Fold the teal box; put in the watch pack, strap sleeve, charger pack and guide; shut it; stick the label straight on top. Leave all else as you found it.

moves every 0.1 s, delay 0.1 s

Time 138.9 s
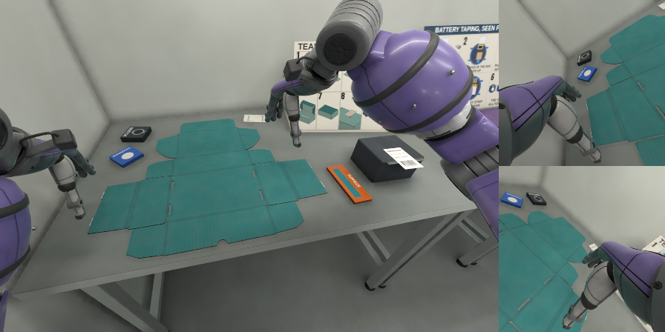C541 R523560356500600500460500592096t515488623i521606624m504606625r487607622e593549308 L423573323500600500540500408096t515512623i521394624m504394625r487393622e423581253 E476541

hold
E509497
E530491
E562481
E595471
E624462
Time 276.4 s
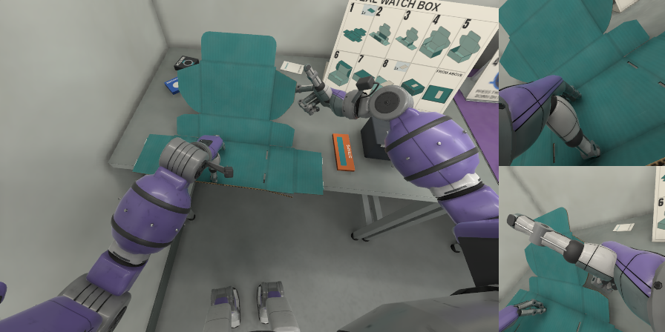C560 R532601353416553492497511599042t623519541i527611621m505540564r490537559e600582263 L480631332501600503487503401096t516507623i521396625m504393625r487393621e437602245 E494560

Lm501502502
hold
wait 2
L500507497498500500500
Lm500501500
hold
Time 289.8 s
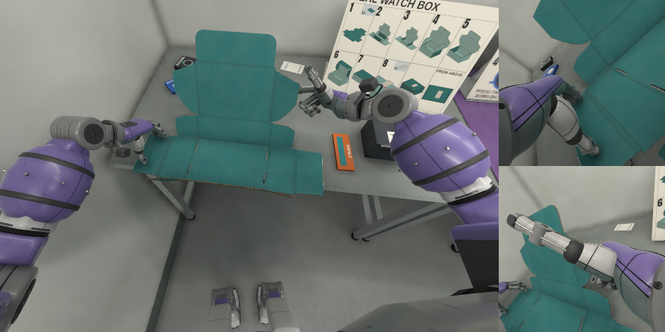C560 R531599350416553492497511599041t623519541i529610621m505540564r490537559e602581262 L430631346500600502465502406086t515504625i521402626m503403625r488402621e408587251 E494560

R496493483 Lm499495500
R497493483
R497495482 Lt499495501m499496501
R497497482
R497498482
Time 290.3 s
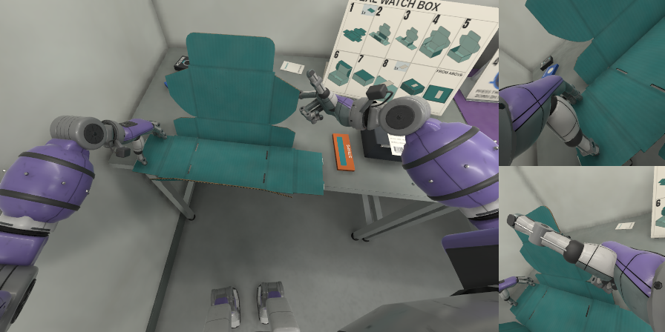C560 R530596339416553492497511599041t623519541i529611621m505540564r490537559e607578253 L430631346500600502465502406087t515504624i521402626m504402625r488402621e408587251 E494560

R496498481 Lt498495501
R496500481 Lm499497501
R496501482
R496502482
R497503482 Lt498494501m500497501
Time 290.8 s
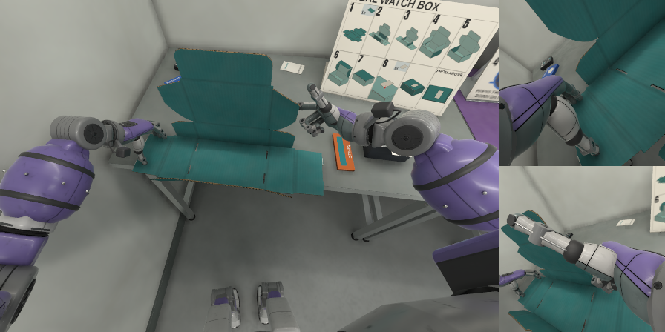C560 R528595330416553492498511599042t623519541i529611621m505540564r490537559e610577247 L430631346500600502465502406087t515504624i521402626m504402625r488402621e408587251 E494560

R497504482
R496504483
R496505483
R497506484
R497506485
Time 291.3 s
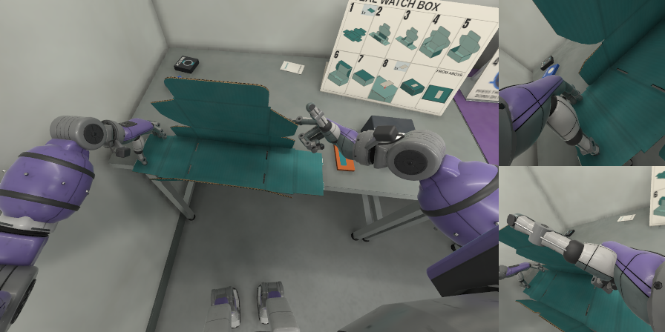C560 R527597319416553492497511599042t623519541i529612621m505540564r490537559e611576237 L430631346500600502465502406087t516504625i521402626m504402625r488402621e408587251 E494560

R497507485
R497508486 Lt497494500m499498501
R496508487
R496509487
R497510488
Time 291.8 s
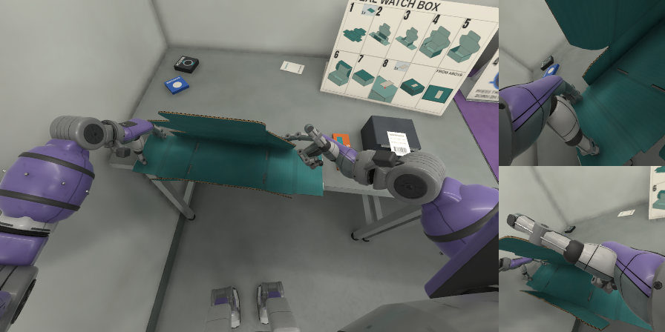C560 R525601312416553492497511599042t623519541i529612621m505540564r490537559e611575231 L430631346500600502465502406087t515504624i521402626m504402625r488402621e408587251 E494560

R497510488 Lt497493501
R497510488 Lm499499500
R497511489
R497512490
R497512490
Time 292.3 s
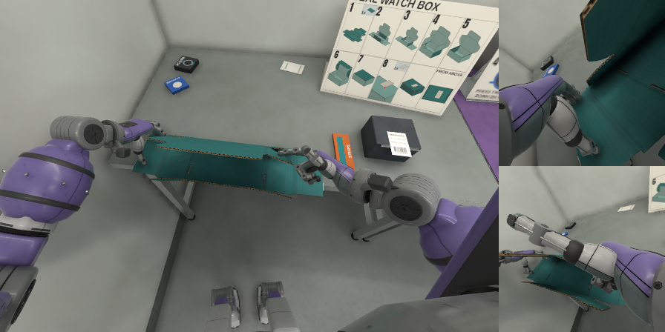C560 R524606305416553492497511599042t623519541i529612621m505540564r490537559e610575224 L430631346500600502465502406087t515504624i521402626m504402625r488402621e408587251 E494560

R497512490 Lt497492501
R498508494
Lm500500501
hold
Lm500500502
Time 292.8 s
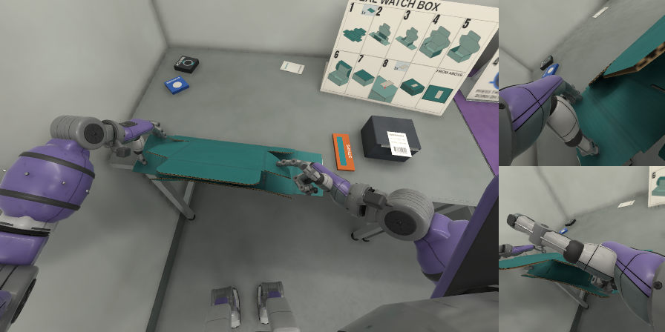C560 R524610300416553492497511599042t623519541i529612620m505540564r490537559e609574220 L430631346500600502465501406087t515504624i521402626m504402625r488402621e408587251 E494560

hold
hold
R499502498
R500504496 Lt497492502m499500501
R500505495
R500506494 Lm499501501
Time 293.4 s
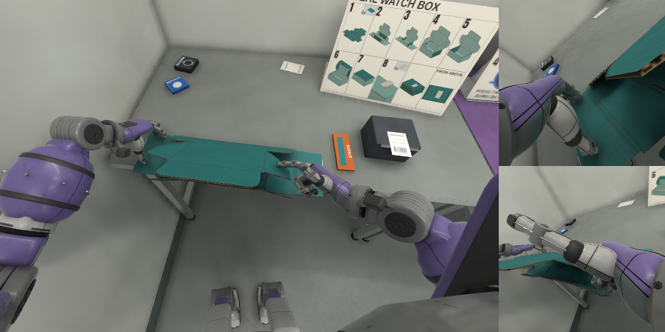C560 R524611300416553492497511599042t623519541i529613620m505540564r490537559e609574220 L430631346500600502465502406086t515504624i521402626m504402626r488402621e408587251 E494560

R500507495
R499508496
R499508496
R499508496 Lt498492500
hold
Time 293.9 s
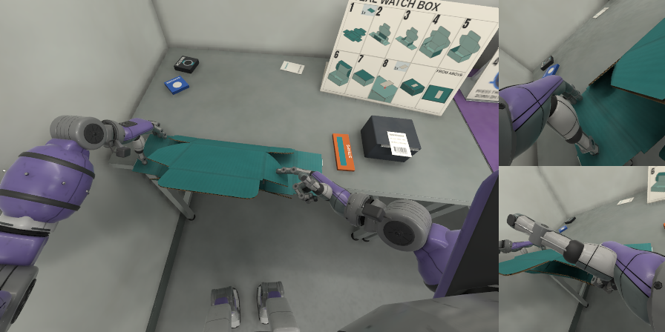C560 R524614297416553492497511599043t623519541i530613620m505540564r490537559e610573218 L430631346500600502465502406086t515504625i521402626m504402626r488402621e408587251 E494560

R499502499
R499501500 Lt498492500
Lm500501500
hold
hold
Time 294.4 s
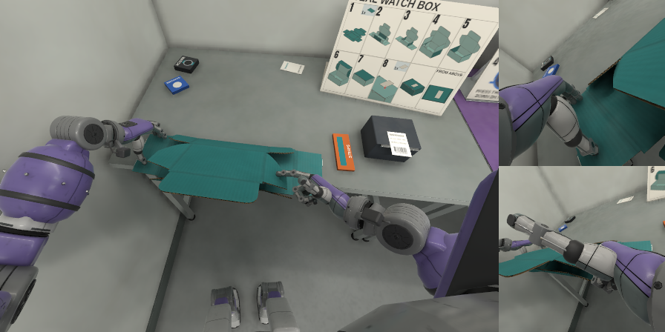C560 R524615296416553492497511599043t623519541i530613620m505540564r490537559e610573217 L430631346500600502465502406086t515504624i521402626m504402625r488402621e408587251 E494560

R499495505 Lt498492501
R500489510 Lm499502501
R500487512499500499500
R499487512
R499487513 Lt498492502
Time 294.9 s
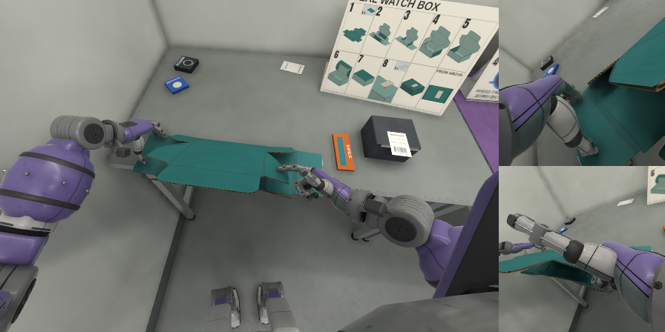C560 R524612299416553492497511599041t623519541i529611621m505540564r490537559e609573219 L430631346500600502465501406086t515504624i521402626m504402625r488402621e408587251 E494560

R500487515
R501487516
R501487516 Lt499492501m500503501
R501488516
R501489517
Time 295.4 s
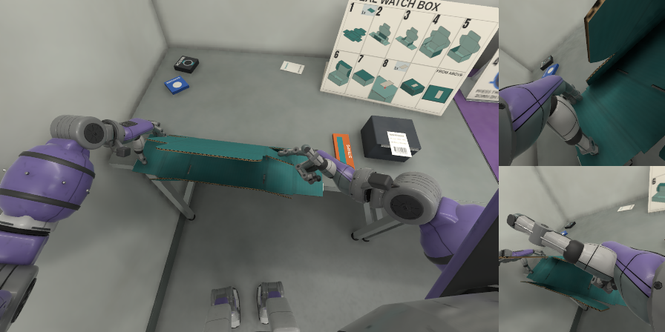C560 R525604306416554492497512599041t623519541i529610621m505540564r490537559e610575226 L430631346500600501465501406086t515503625i521402626m504402625r488402621e408587251 E494560

R501489518 Lm499503502
R501489518
R502492518
R502493520
R502493520
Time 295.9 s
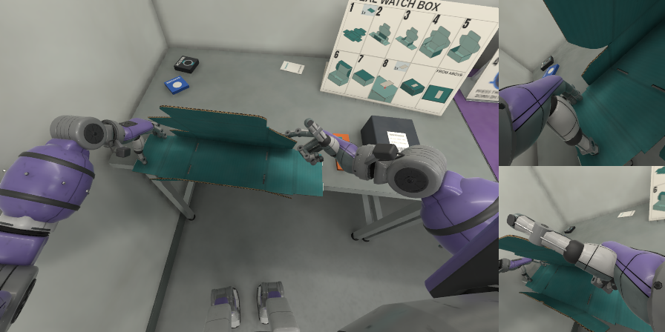C560 R526598316416554492497512599041t623519541i529610621m505540564r490537559e611575236 L430631346500600502465502406086t515503625i521402626m504402626r488402621e408587251 E494560

R502494519
R502496519
R502497520
R501498520 Lm499503501
R501498521 Lt499493501
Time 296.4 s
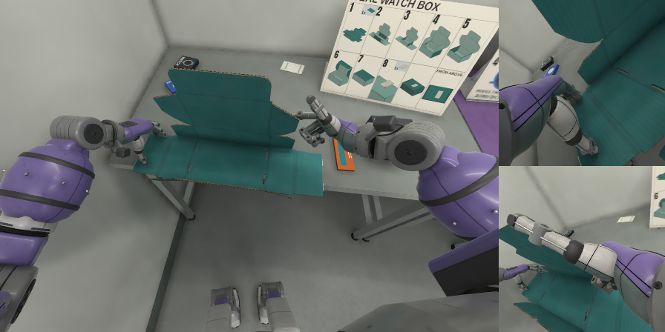C560 R528596325416554491497512599041t623519541i529610621m505540564r490537559e611576243 L430631346500600502465502406086t515503625i521402626m504403626r488402621e408587251 E494560

R501499519 Lm499503500
R502501518
R502502518500500500500
R502502518
R502502517 Lm500503501
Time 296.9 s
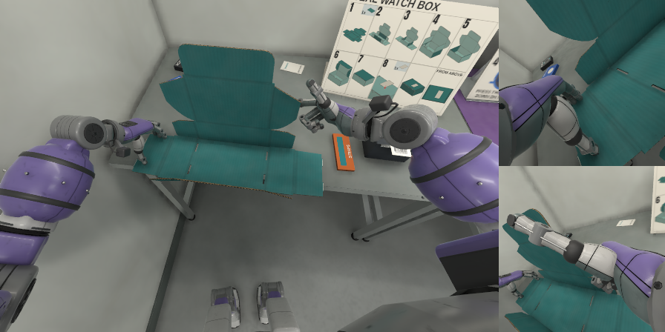C560 R529595336416553491497512599041t623519541i529610621m505540564r490537559e608578253 L430631346500600502465501406086t515504625i521402626m504403625r488402621e408587251 E494560

R501503516
R501503516
R501503515
R501502509
R500501504
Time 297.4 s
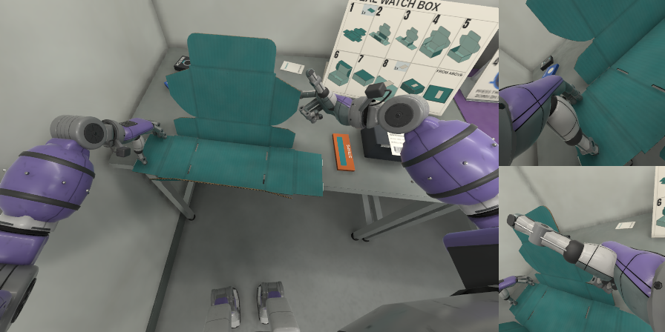C560 R530597343416553491497512599041t623519541i529610621m505540564r490537559e606579258 L430631346500600502465501406086t515504625i521402626m504403625r488402621e408587251 E494560

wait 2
Lm499503501
Lt499494500
hold
R499501502
hold
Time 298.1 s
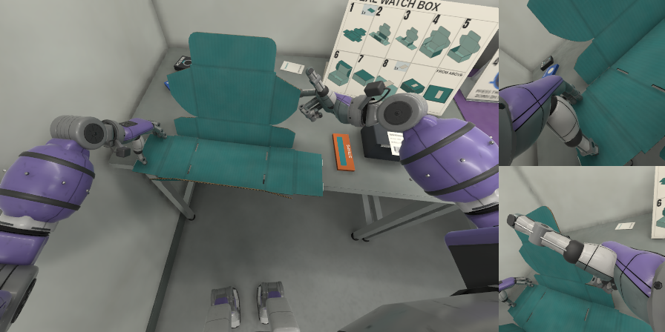C560 R530597344416553491497512599041t623519541i529610621m505540564r490537559e606579258 L430631346500600502465502406086t515504624i521402626m504403625r488402621e408587251 E494560

hold
hold
hold
Lt500493502
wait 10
Lt500494500
hold
hold
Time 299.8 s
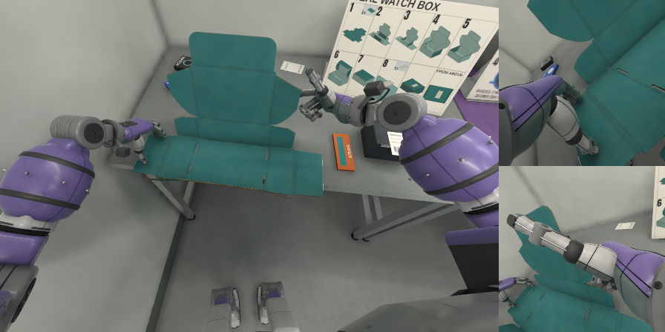C560 R530597344416553491497512599041t623519541i529610621m505540564r490537559e606579258 L430631346500600502465502406086t515504624i521402626m504403625r488402621e408587251 E494560

hold
hold
hold
Lt500493501
hold
hold
Lt500493502
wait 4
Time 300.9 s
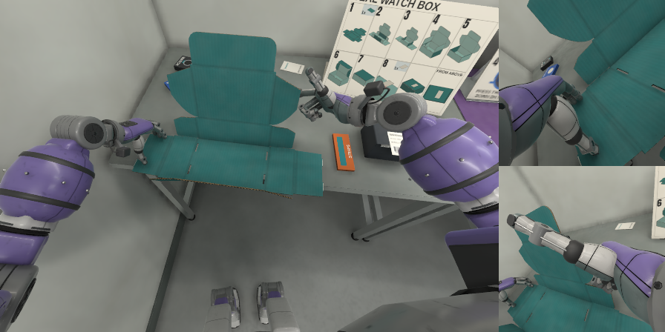C560 R530597344416553491497512599041t623519541i529610621m505540564r490537559e606579258 L430631346500600502465502406086t515504625i521402626m504403625r488402621e408587251 E494560

hold
hold
hold
hold
Lt500494500
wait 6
Lm500502501
hold
Lt500493502
hold
Lm499502501
hold
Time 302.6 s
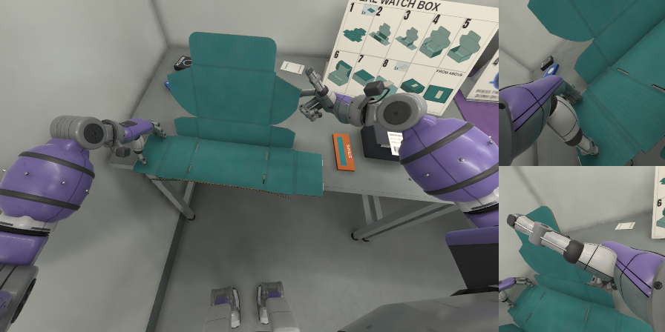C560 R530597344416553491497512599041t623519541i529610621m505540564r490537559e606579258 L430631346500600502465502406086t515504625i521402626m504403625r488402621e408587251 E494560

hold
hold
hold
Lt500494500
hold
Lt500495500
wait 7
Lt499494501
hold
Lt500493502
hold
hold
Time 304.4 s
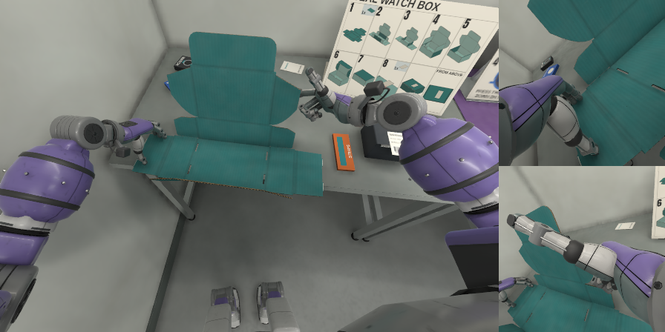C560 R530597344416553491497512599041t623519541i529610621m505540564r490537559e606579258 L430631346500600502465502406086t515504625i521402626m504403625r488402621e408587251 E494560

Lt500493501
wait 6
Lt500494501
hold
hold
Lt500495500
hold
hold
hold
hold
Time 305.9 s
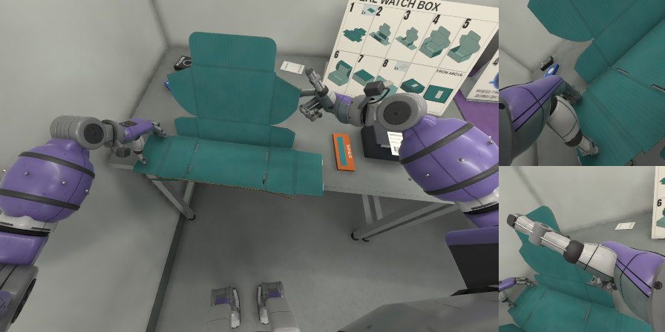C560 R530597344416553491497512599041t623519541i529610621m505540564r490537559e606579258 L430631346500600502465502406086t515504624i521402626m504403625r488402621e408587251 E494560

hold
hold
Lm499502500
hold
hold
Lm499502501
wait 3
Lt500494501
L500511497
Lt500493502
hold
Lt500492502
Lt500493501
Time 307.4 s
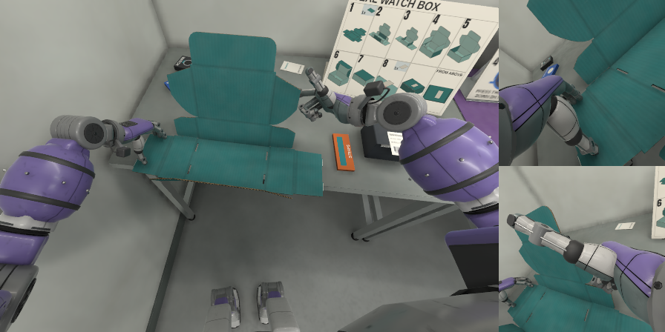C560 R530597344416553491497512599041t623519541i529610621m505540564r490537559e605579258 L430631346500600501465501406085t515503625i521402626m504403625r488402621e408587251 E494560

hold
hold
Lm500502502
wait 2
L500511498
Lm499503501
Lt500494501
hold
Lt500495500
hold
Lm500502500
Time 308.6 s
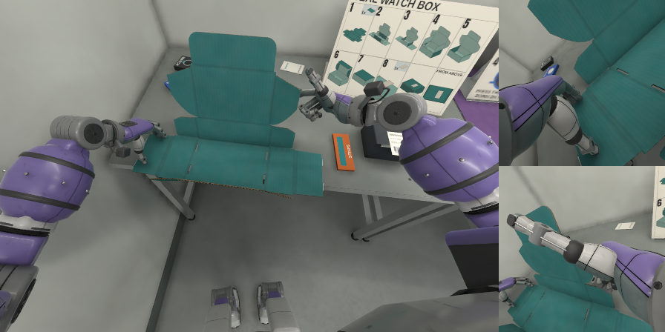C560 R530597344416553491497512599041t623519541i529610621m505540564r490537559e606579258 L430631346500600502465502406086t515504625i521402626m504403626r488402621e408587251 E494560

hold
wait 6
Lm499502501
Lt501493502
hold
hold
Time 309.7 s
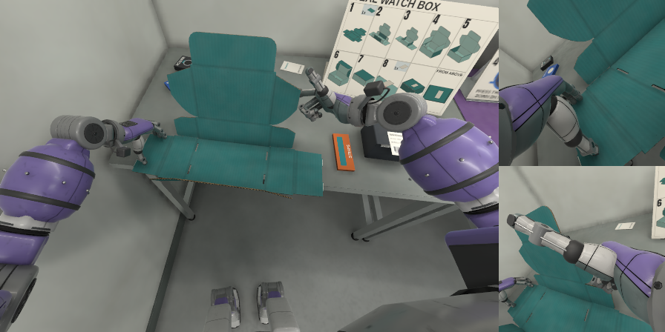C560 R530597344416553491497512599041t623519541i529610621m505540564r490537559e606579258 L430631346500600502465502406086t515504624i521402626m504403625r488402621e408587251 E494560

Lt501493501
hold
hold
Lm500502502
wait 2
Lm499502501
hold
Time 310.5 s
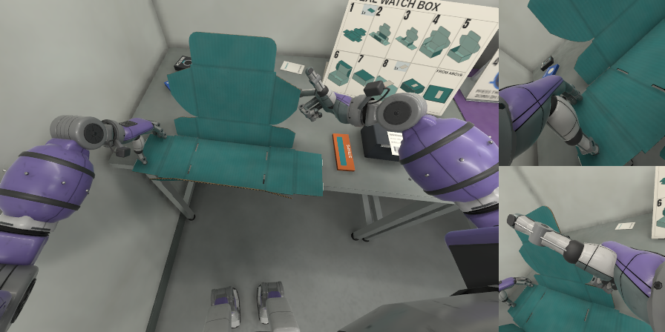C560 R530597344416553491497512599041t623519541i529610621m505540564r490537559e606579258 L430631346500600502465502406086t515504625i521402626m504403625r488402621e408587251 E494560

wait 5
Lt500494501
hold
hold
hold
hold
Lm499501500
hold
hold
hold
Lm500501501
Lt501495500
hold
hold
hold
hold
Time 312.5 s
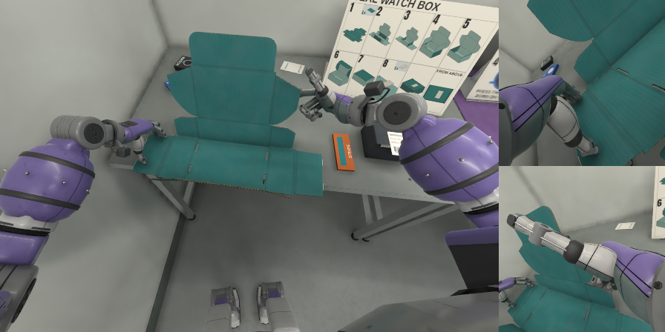C560 R530597344416553491497512599041t623519541i529610621m505540564r490537559e606579258 L430631346500600502465502406086t515504624i521402626m504403625r488402621e408587251 E494560

hold
hold
Lt500494502
Lt500493502
hold
Lt500493501
hold
hold
hold
hold
Lm499502502
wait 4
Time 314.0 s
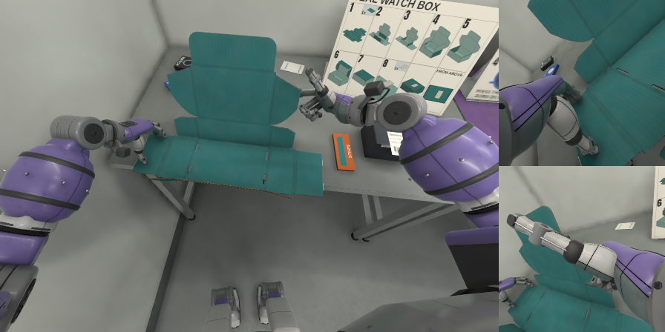C560 R530597344416553491497512599041t623519541i529610621m505540564r490537559e606579258 L430631346500600502465502406085t515503625i521402626m504403626r488402621e408587251 E494560

Lm499501501
hold
hold
Lt501494501
Lm499501500
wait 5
Lt501495501m500501501
hold
Lt501495500
hold
hold
hold
hold
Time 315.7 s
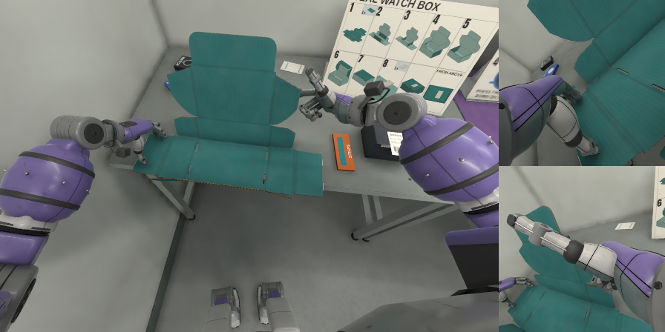C560 R530597344416553491497512599041t623519541i529610621m505540564r490537559e606579258 L430631346500600502465502406086t515504624i521402626m504403625r488402621e408587251 E494560

hold
Lt501494501
hold
Lt501493502
Lt501492502
Lm499501501
Lt501492501
hold
Lm499502501
hold
hold
hold
hold
Lt501492501
hold
Lt501491501
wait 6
Lt501490502
hold
hold
hold
R507503500
R515506500
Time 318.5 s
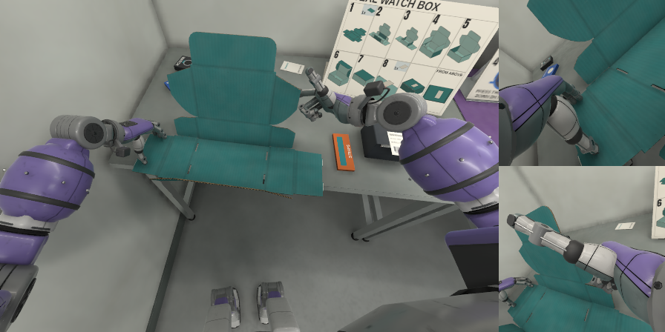C560 R531597344416553491497512599041t623519541i529610621m505540564r490537559e606579257 L430631346500600501465501406085t515503625i521402626m504402625r488402621e408587251 E494560

R519507499 Lm499503501
R517508499 L500510498t502491501
R510513499500500499500 Lt502492501
R502520498500500498500
R498523497499500497500 Lm500503501
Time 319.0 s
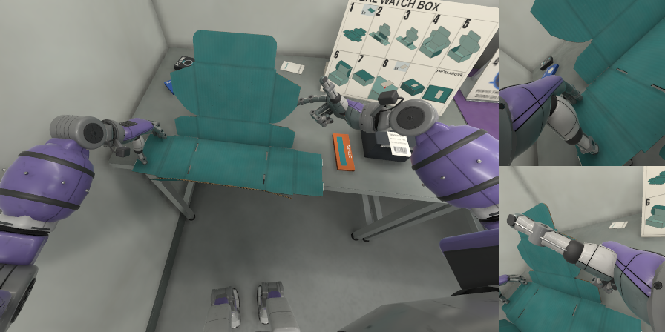C560 R538602343416554492497511599041t623519541i529610621m505540564r490537559e608577254 L430631346500600502465501406085t515503625i521402626m504402625r488402621e408586251 E494560

R497523498499500497500 Lt501493501
R498523498499500497500
R497523498500500497500 Lt501493500
R496523497500500497500 Lt501494500
R496523497500500497500
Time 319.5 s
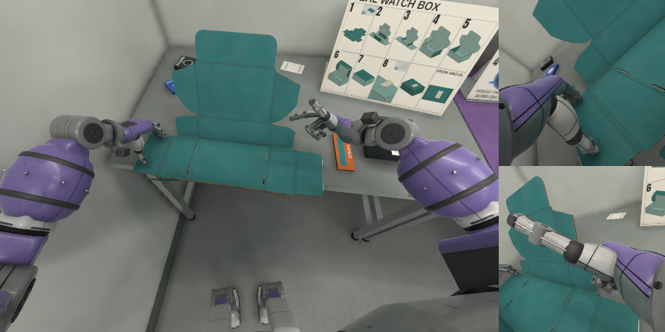C560 R537616341420559491498512599041t623519541i529610621m505540564r490537559e605581252 L430631346500600502465502406085t515503624i521402626m504402625r488402621e408587251 E494560

R497521495
R499520493499500499500 Lm499504501
R499518492
R499516492
R499511495 L500511498
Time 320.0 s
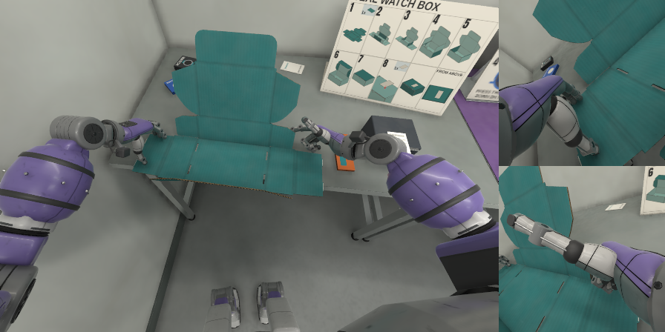C560 R536625337421560490498513599041t623519541i529610621m505540564r490537559e603583250 L430631346500600502465502406086t515503624i521402626m504403625r488402621e408587251 E494560

hold
Lt501493502
Lt501492502
R499500500
R499499497 L500511497
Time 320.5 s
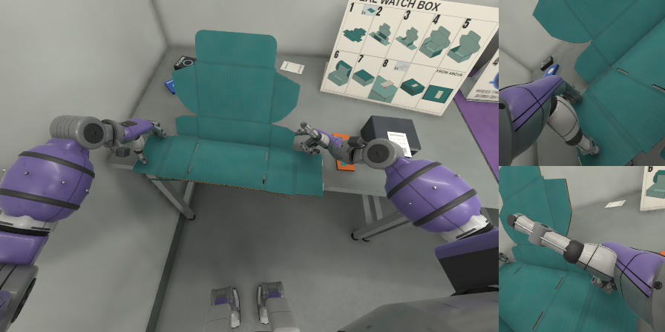C560 R536627336421560490498513599041t623519541i529610621m505540564r490537559e603584249 L430631346500600502465502406086t515504625i521402626m504403625r488402621e408587251 E494560

R500497493 Lm499503501
R500497492 Lt501492501
R500496492501500500500
R499496491
R496497490
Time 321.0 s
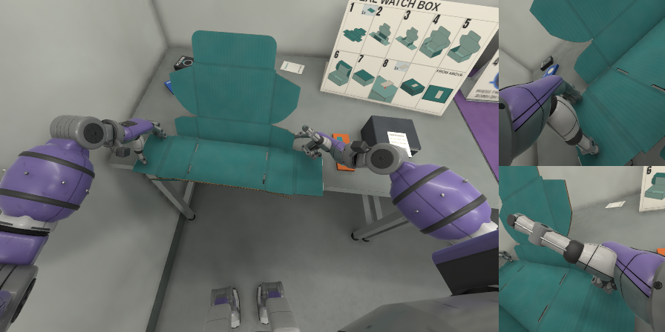C560 R536625332421560491498512599041t623519541i529610621m505540564r490537559e605583246 L430631346500600502465502406085t515503625i521402626m504403625r488402621e408587251 E494560

R495498489
R495499489
R494499490
R492499491
R491499492 Lt501493501
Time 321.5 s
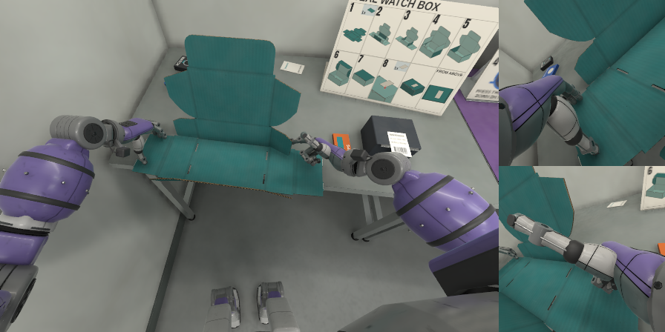C560 R534624326421560491498512599042t623519541i529612621m505540564r490537559e606581241 L430631346500600502465502406085t515503625i521402626m504403625r488402621e408587251 E494560

R491499492
R491498493499500499500
R490498495499500498500
R490499496500500498500 Lm499503500
R489499496500500498500
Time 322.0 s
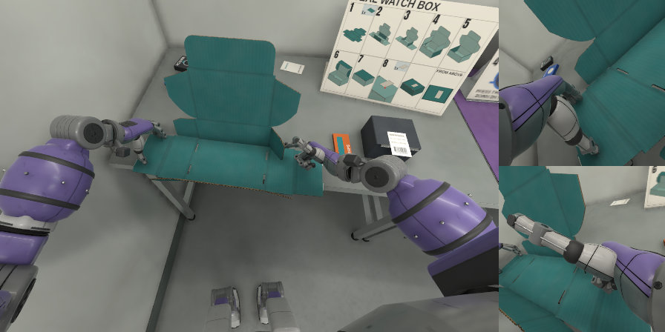C560 R529623322422562491499513599042t623519541i529612621m505540564r490537559e604583238 L430631346500600502465502406085t515503625i521402626m504403625r488402621e408587251 E494560

R488499498 Lt501494501
R488500499501501499500
R487500499
R487501499502501499500
R487501500502501499500
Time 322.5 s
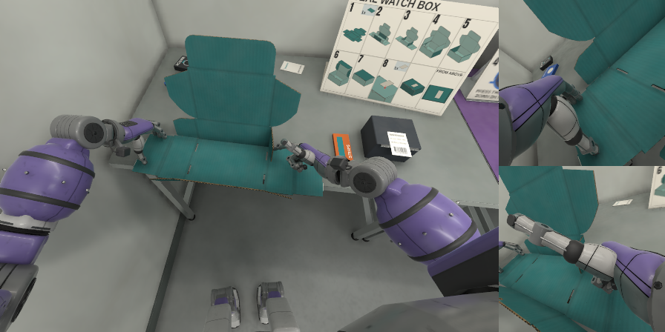C560 R523623322423563494501511599042t623519541i528611621m505540564r490537559e599588236 L430631346500600501465501406085t515503625i521402626m504403625r488402621e408586251 E494560

R487501502501502498500 Lm500503501
R487501503501502497500
R487501503501502497500
R487502504501501498500 Lt501495501
R488502505501501498500 Lm499503502
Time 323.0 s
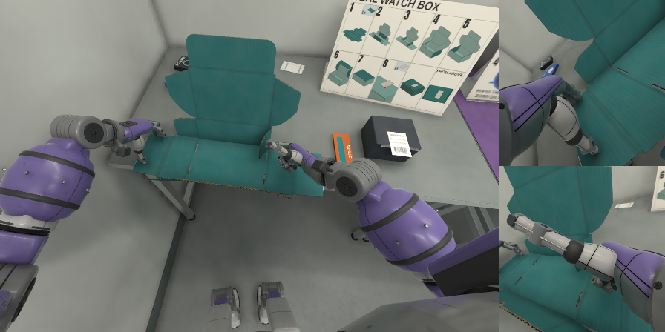C560 R516623323425566498505509600041t623519541i529610621m505540564r490537559e591593236 L430631346500600501465501406085t515503625i521402626m504403625r488402621e408586251 E494560

R489503506501501497500
R489503506501502497500 Lt501495500
R493502504 Lt501495500
hold
R499501501
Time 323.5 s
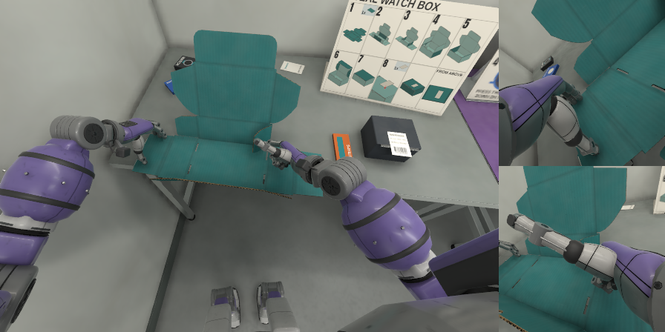C560 R513624325428569501508507599041t623519541i529610621m505540564r490537559e586596237 L430631346500600502465502406086t515504624i521402626m504403626r488402621e408587251 E494560

hold
Lt501495501m500502501
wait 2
R498501503 Lt501494502
R497502504500500499500
R496502504 Lt501493501m499502500
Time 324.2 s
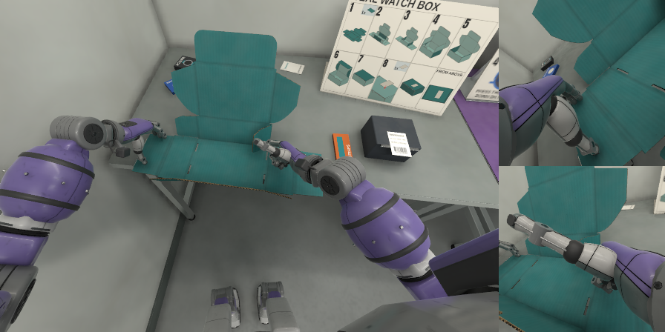C560 R512624326428569501508507599041t623519541i529610621m505540564r490537559e585597237 L430631346500600502465502406085t515503625i521402626m504403626r488402621e408587251 E494560

R496502504501500499500
R496502505
R495502505500501499500 Lt501494501
R495502504500501499500
R495503504
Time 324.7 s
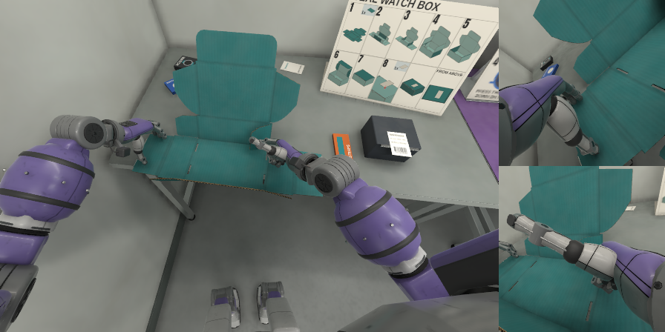C560 R510625327429570502509506599041t623519541i529610621m505540564r490537559e582598238 L430631346500600501465501406085t515503624i521402626m504402625r488402621e408587251 E494560

R495504504501501500500
R496503504
R498502503
R499501502
hold
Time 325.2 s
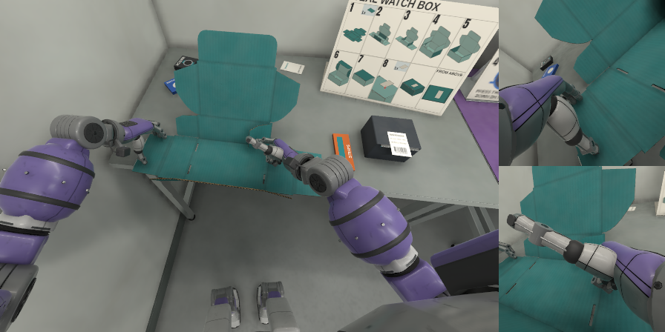C560 R509626329429570504510505599041t623519541i529610621m505540564r490537559e580599239 L430631346500600501465501406085t515503625i521402626m504403625r488402621e408586251 E494560

hold
R503498497499499500500 Lm499503502
R506495494
R507494494498498501500
R507495494
R509496495498498502500
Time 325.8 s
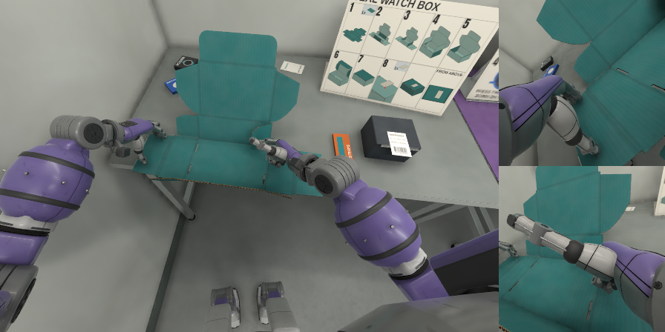C560 R511624326428570501508506599041t623519541i529610622m505540564r490537559e584597238 L430631346500600502465502406085t515503625i521402626m504403626r488402621e408587251 E494560

R511498495498498502500
R512498496499498502500
R512497496499499502500
R511497497499499502500 Lm500502501
R511498499 Lm500502500
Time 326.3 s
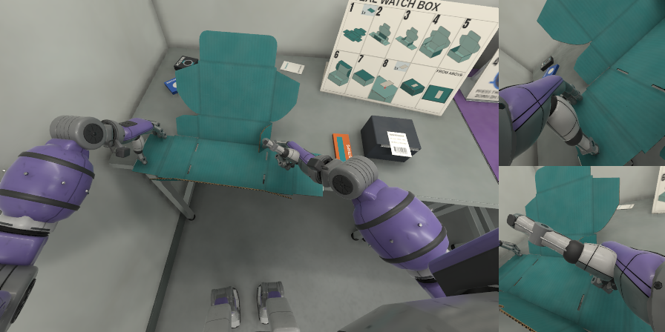C560 R517622323426567498505509599041t623519541i529610621m505540564r490537559e593592236 L430631346500600502465502406085t515503625i521402626m504403626r488402621e408587251 E494560

R511499500
R511499501
R514498504
R516498506 Lt501495501
R510499504
